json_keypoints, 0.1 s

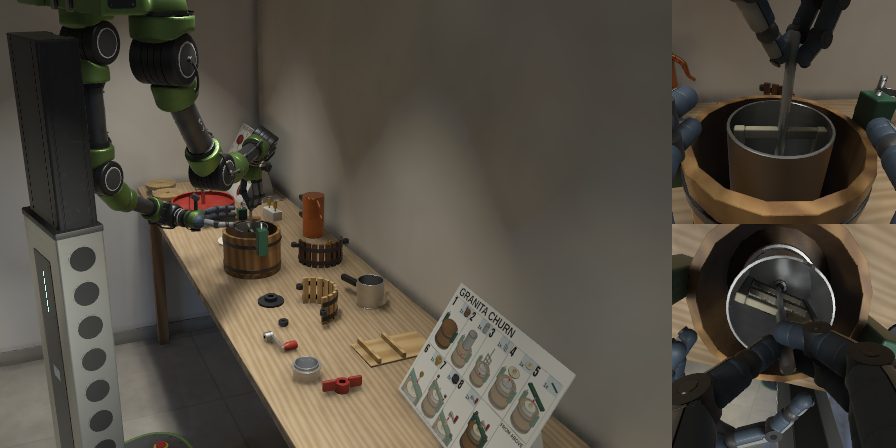R 534 141 1024, 0 -4 -100, 14 -99 4, 0, tips 0 -10 145, 12 2 144, -12 9 147. L 476 174 983, 87 -50 0, -50 -87 0, 113, tips 0 66 145, 12 -64 147, -12 -64 147. Base. Camera -643 -1705 1753, 60 72 -34, 77 -64 2
{"right": {"points": [533.5, 145.0, 1144.0, 532.6, 150.6, 1023.7, 535.4, 130.8, 1024.4], "thumb": [0.0, -9.5, 145.3], "index": [11.5, 1.9, 143.9], "middle": [-11.5, 9.2, 146.8]}, "left": {"points": [372.2, 234.2, 982.9, 442.7, 116.4, 982.5, 509.5, 231.7, 982.7], "thumb": [0.0, 66.1, 145.2], "index": [11.5, -64.3, 146.9], "middle": [-11.5, -64.4, 146.9]}, "base": [0.0, 0.0, 0.000]}

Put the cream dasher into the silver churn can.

{"right": {"points": [534.0, 145.1, 1141.2, 533.0, 150.8, 1020.9, 535.8, 131.1, 1021.6], "thumb": [0.0, -2.8, 142.0], "index": [11.5, 1.3, 143.6], "middle": [-11.5, -2.7, 141.9]}, "left": {"points": [372.3, 234.2, 982.8, 442.7, 116.3, 982.3, 509.6, 231.8, 982.5], "thumb": [0.0, 66.8, 145.2], "index": [11.5, -64.2, 146.8], "middle": [-11.5, -64.2, 146.8]}}
